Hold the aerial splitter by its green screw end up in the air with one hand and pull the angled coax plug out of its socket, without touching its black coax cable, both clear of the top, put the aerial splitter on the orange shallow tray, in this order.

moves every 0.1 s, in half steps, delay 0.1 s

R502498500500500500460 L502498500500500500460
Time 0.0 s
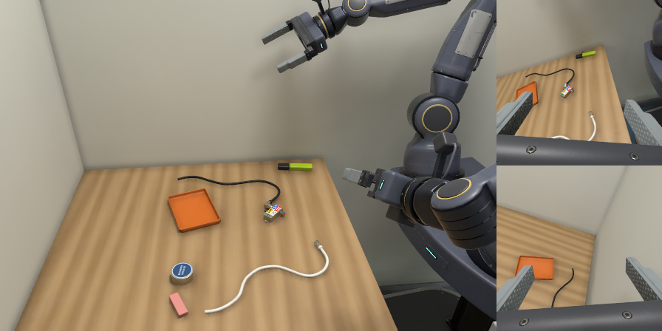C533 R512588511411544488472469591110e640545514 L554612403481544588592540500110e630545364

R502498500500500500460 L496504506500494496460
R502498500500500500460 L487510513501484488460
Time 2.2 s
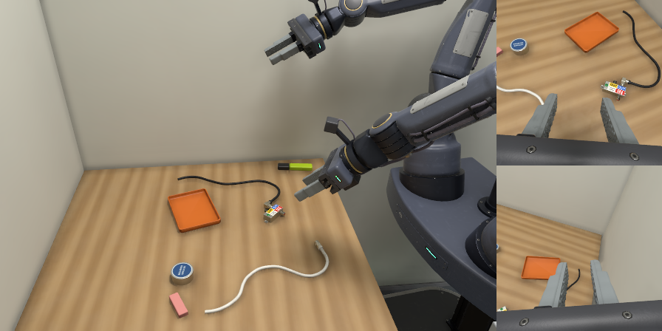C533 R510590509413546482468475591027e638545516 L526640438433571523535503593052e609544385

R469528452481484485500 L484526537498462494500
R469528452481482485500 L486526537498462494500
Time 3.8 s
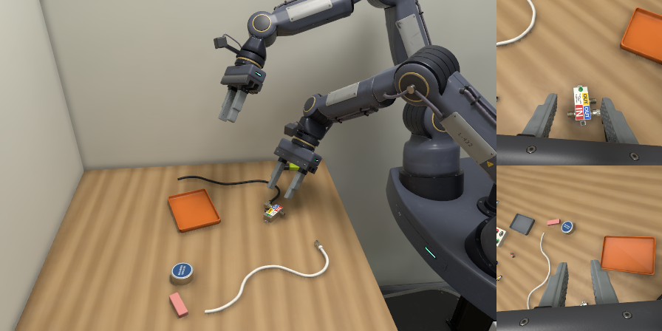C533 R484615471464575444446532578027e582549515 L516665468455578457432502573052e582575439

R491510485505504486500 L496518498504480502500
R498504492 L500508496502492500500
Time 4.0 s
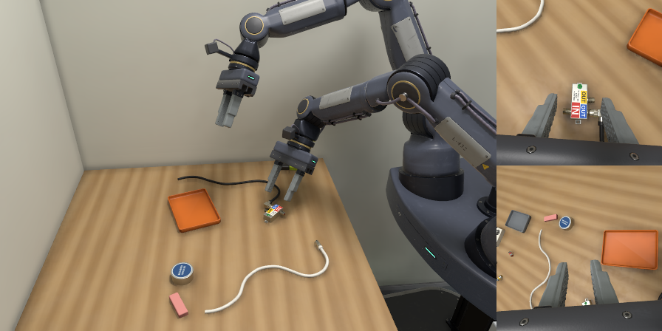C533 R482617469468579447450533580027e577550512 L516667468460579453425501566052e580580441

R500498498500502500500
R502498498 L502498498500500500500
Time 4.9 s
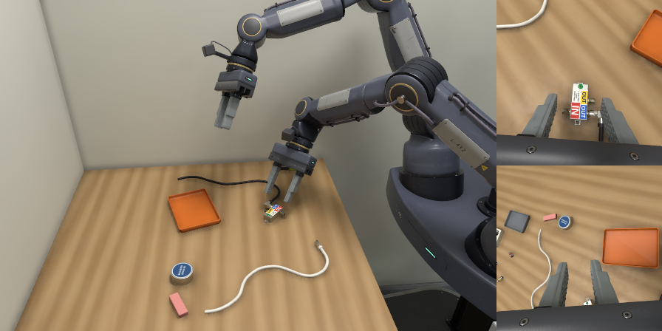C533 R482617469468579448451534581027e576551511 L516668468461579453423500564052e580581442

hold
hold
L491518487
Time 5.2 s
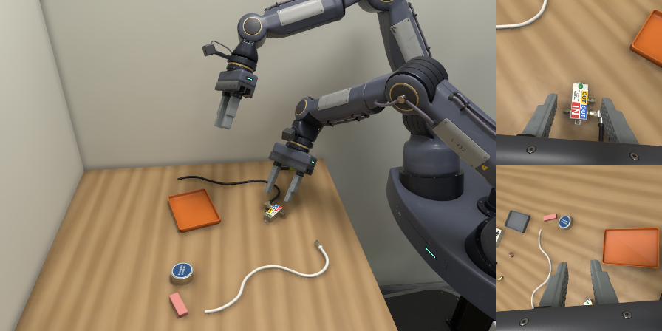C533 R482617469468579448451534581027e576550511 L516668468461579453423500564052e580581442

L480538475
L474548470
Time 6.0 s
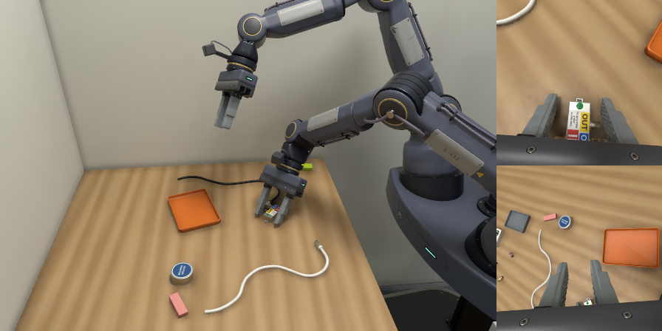C533 R482617469468579448451534581027e576550511 L509680461461579453423500564052e574588440

hold
L502496498500500502460
L502498498500500502460
L502498500500500500460
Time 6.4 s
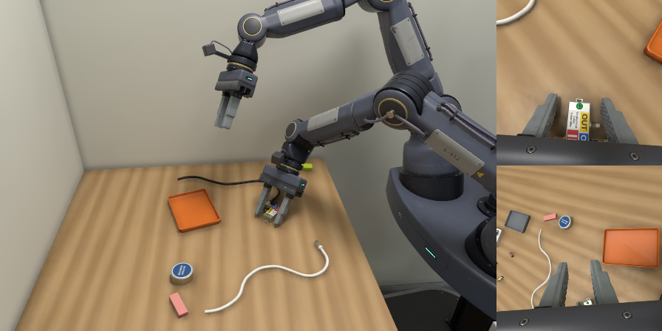C533 R482617469468579448451534581027e576550511 L509680461460579453423500564052e574588440

hold
hold
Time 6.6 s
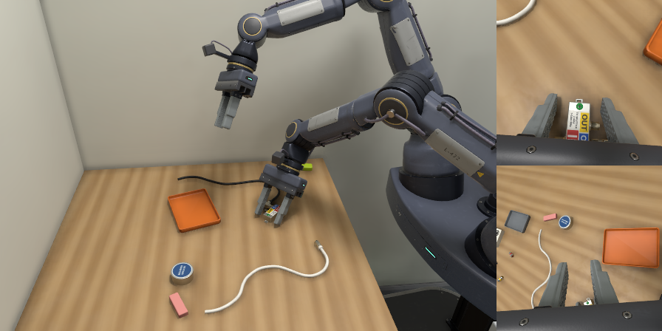C533 R482617469468579448451534581027e576550511 L509680461460579453424500564052e574588440

hold
hold
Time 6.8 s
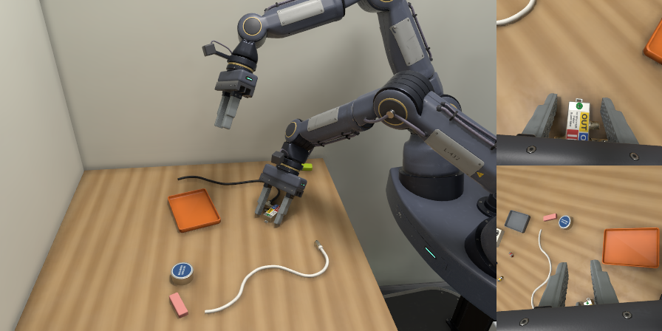C533 R482617469468579448451534581027e576550511 L509680461460579453423500564052e574588440

L502498498500500500460
L502498498500500500469
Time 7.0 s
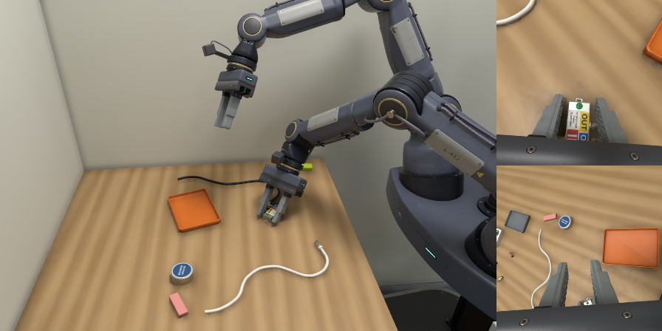C533 R482617469468579448451534581027e576550511 L509680461460579453423500564031e574588440

hold
R506504494498498494500 L502492498504502502500
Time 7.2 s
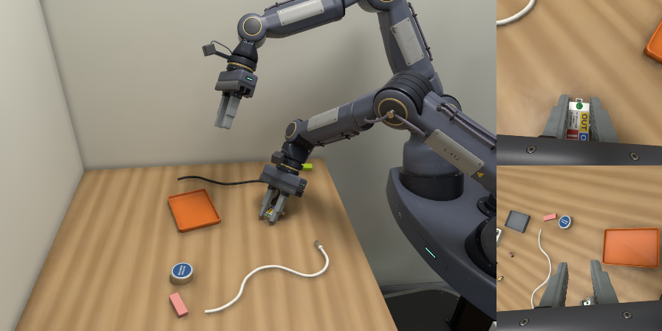C533 R482617469468579448451534581027e576550511 L509680461461579453423500564024e574588440

R511514487493494484500 L500478498506506506500
R519526483489490477500 L491462491511512509500e517450479
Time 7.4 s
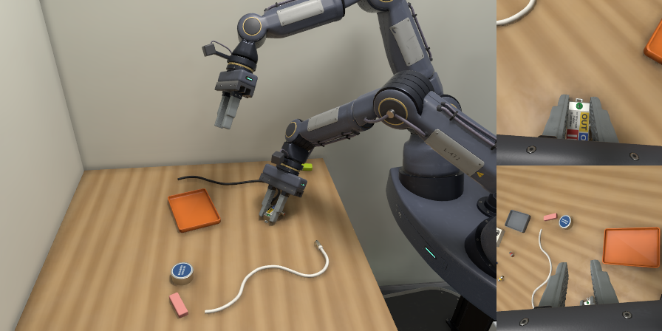C533 R482617468470579447451535580027e575551511 L509679461460579454424500565024e574587440

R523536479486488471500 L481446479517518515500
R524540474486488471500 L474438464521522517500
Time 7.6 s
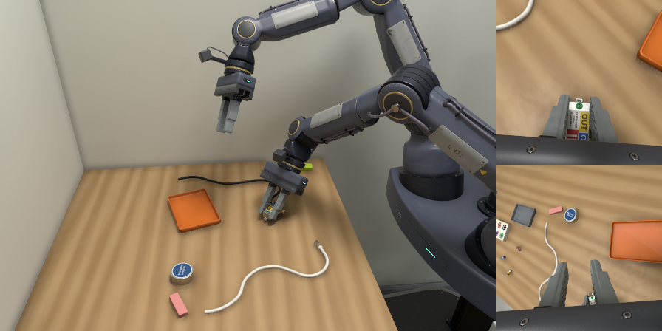C533 R484620467478579443452542577027e572553511 L508676460456579458427495568024e576582438

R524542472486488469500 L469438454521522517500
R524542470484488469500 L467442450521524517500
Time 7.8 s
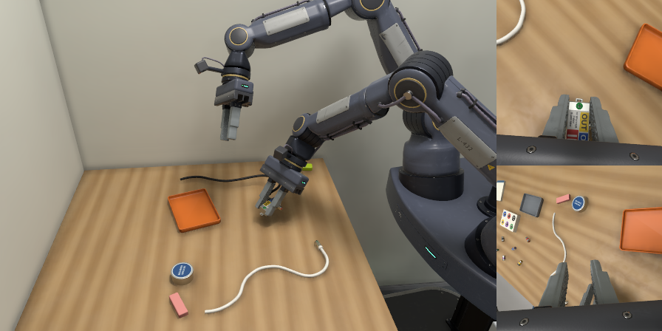C533 R486624465489578439454551573027e567556510 L505670457448579467433485572024e578574432

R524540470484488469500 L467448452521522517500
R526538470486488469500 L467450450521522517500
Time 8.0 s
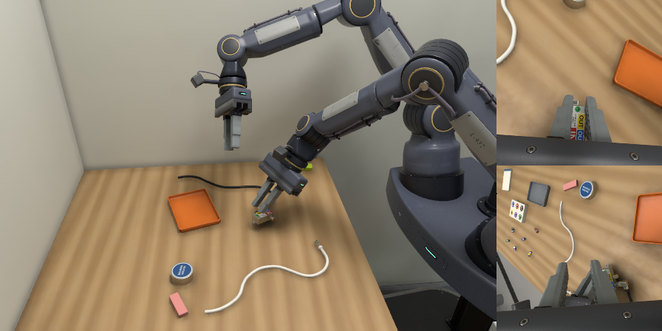C533 R488629462501575434457560568027e562560510 L502664452441578478440476576006e581567425

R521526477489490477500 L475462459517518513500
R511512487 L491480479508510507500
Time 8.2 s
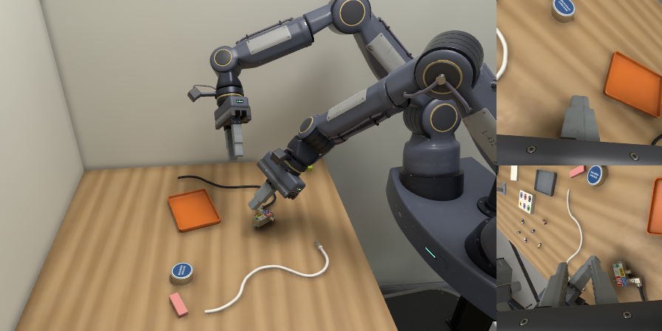C533 R491633459512571431461568563027e557564509 L498659447435575488448467579000e583562418

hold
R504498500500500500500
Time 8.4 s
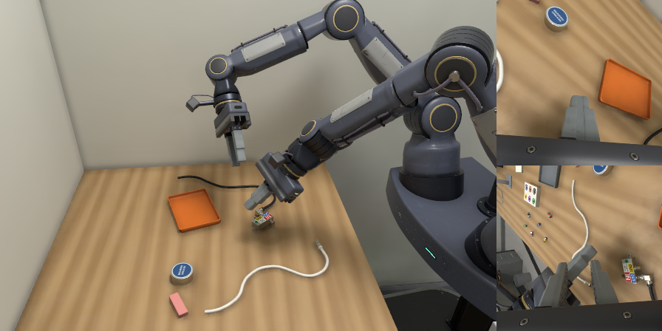C533 R492635457517569429463571560027e555566509 L497657444432573494452462579000e584560415

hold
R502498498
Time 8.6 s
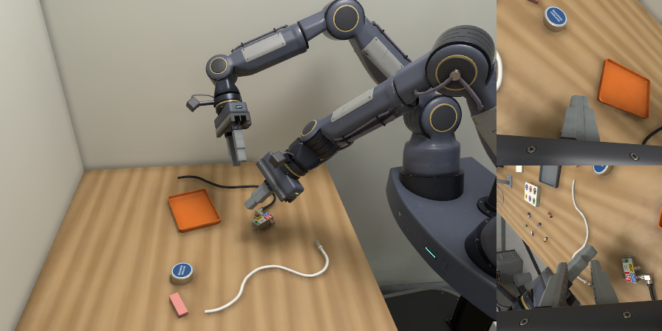C533 R492635457517568429464571560027e555566509 L497656445432573494453462580000e584560415

L506500506498498498540
R498496500 L519504521490494493540
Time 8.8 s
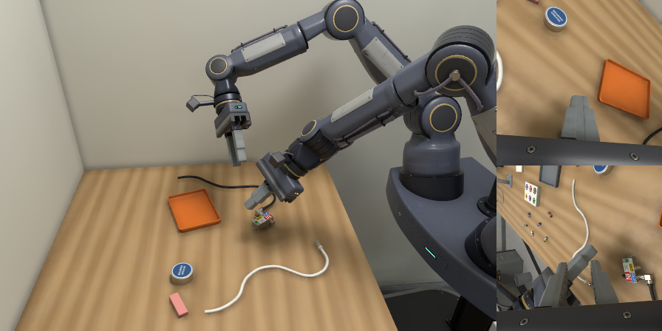C533 R492635457517568429464571560027e555566509 L497657445432573494452462579000e584560416

R492494501 L534508538481490487540
R488494503 L545514553477488485540
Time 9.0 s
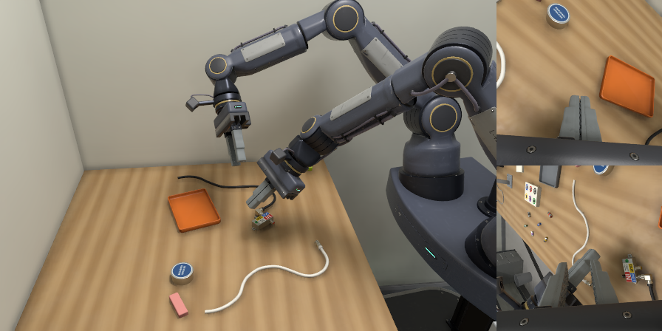C533 R492634457517568429464571560027e555566509 L499657447435575489449468580008e584561417

R488494501 L550522561475488484537
R488492501 L544534555475486484500
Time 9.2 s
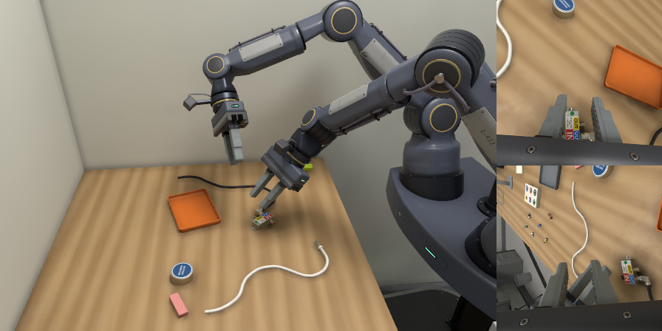C533 R490634458517568429464571560027e554567509 L504659453440577479444478580036e583563421

R490492501 L531540540477486483500
R492494501 L511542513479488485500
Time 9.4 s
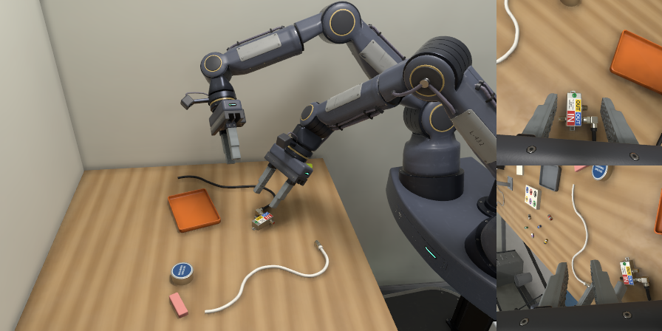C533 R488633458517568429464571560027e553568508 L508663459446579469439489578052e582568429

R496496498 L498534496485492489500
R498496498 L496520492492496495500
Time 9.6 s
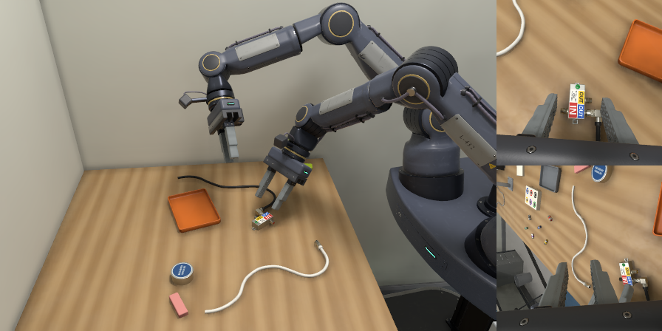C533 R488633458517568429464571560027e552569508 L508667460452579462435497576052e579574434

R502496498
hold
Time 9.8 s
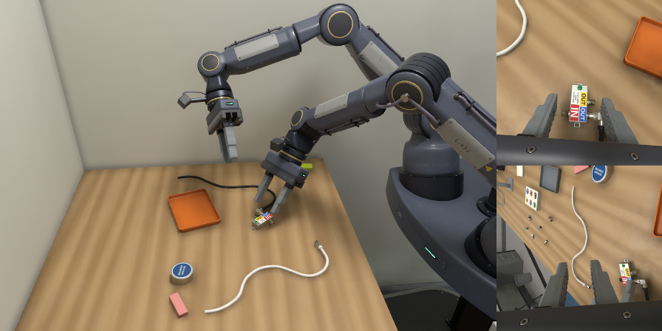C533 R487633458517568429464571560027e552569508 L508669460453579460435500576052e578577435

hold
L491514489
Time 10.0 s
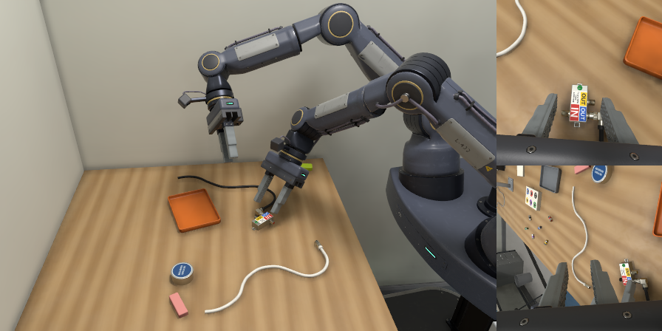C533 R487633458517568429464571560027e552569508 L508669460453579460435500576052e578577435

L481532481
L474542476500498500500
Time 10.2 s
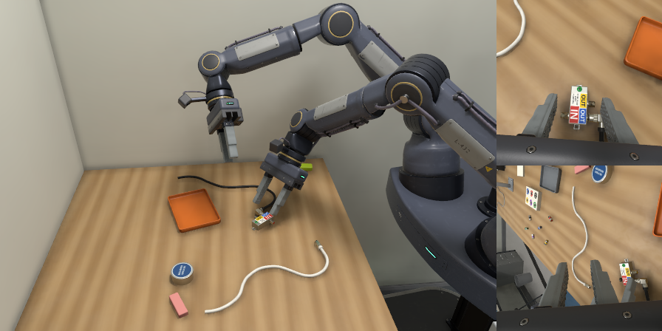C533 R487633458517568429464571560027e552569508 L506671458453579460435500576052e577578435

L477538479
L481530483
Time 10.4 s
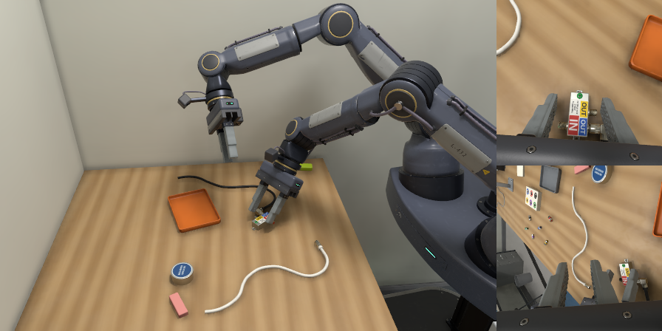C533 R487633458517568429464571560027e552569508 L503675456454579459434500575052e575581435

L489520489
L496510492
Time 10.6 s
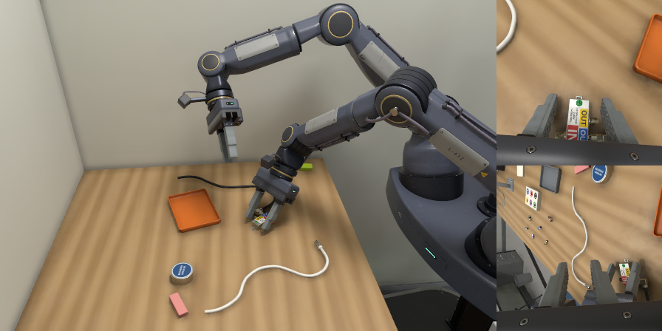C533 R487633458517568429464571560027e552569508 L502679455454579459434500575052e573584435

hold
hold
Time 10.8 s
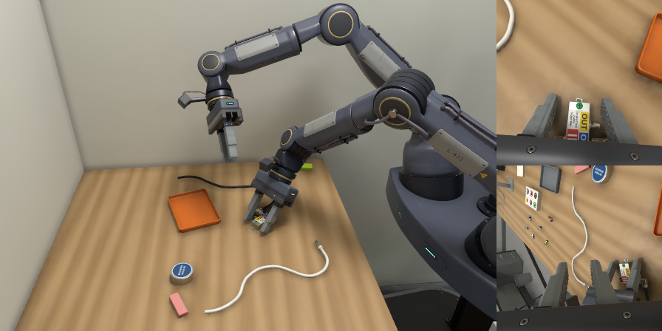C533 R487633458517568429464571560027e552569508 L501680454454579459434500575052e572585434

hold
L502498500500500500460
L502498500500500500460
L502498500500500500460
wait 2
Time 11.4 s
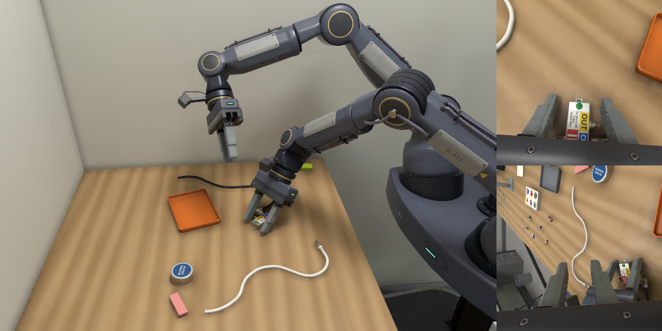C533 R487633458517568429464571560027e552569508 L501679454454579459434500575052e572585434

L502498498502500502460
hold
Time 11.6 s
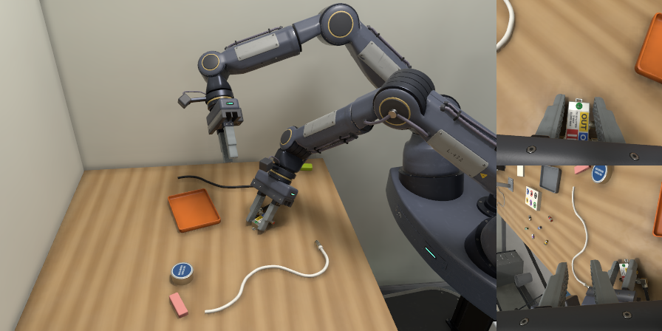C533 R487633458517568429464571560027e552569508 L501679454454579459434500575026e572585434

L502498498500500500500
R498500496498500498500 L500490498502502502500
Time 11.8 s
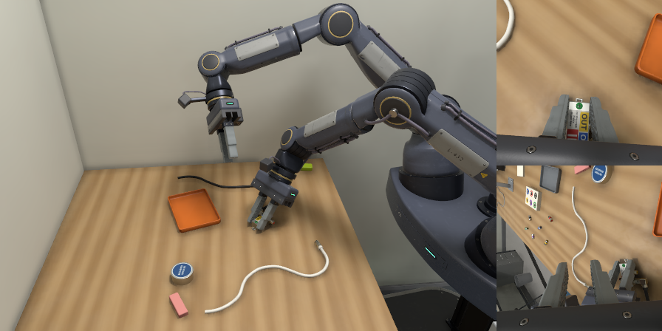C533 R487633458517568429464571560027e552569508 L501679454453579460434499575024e572584434

R492504493496498494500 L496474496506506506500
R485508489495498490500 L481454487515512509500
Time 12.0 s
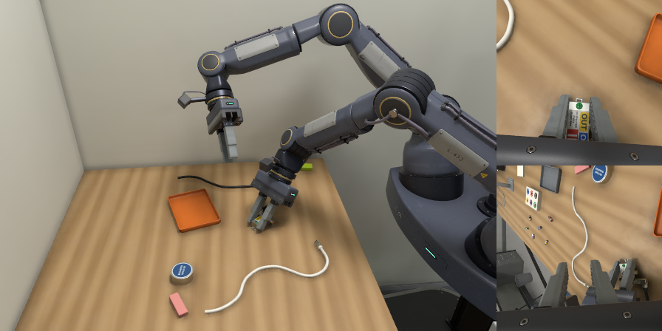C533 R487633458518568429464572560027e551570508 L501679454453579460434499575024e572584434

R481512485495498490500 L462436472521516513500
R477512483493498490500 L445428459525520516500e510440431
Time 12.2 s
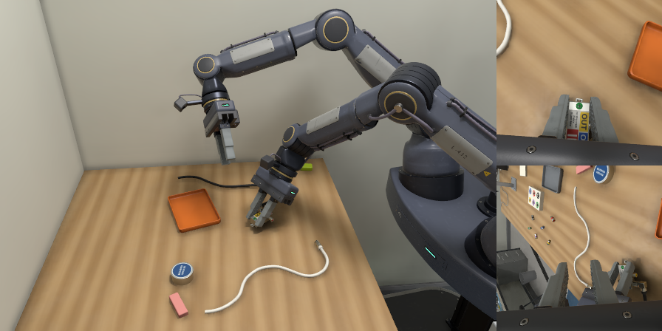C533 R485634457521566428466574558027e549573507 L499675453449579466438494578024e573579431

R475514482493496488500 L437430452525522518500
R477516481493496488500 L435438450525522518500
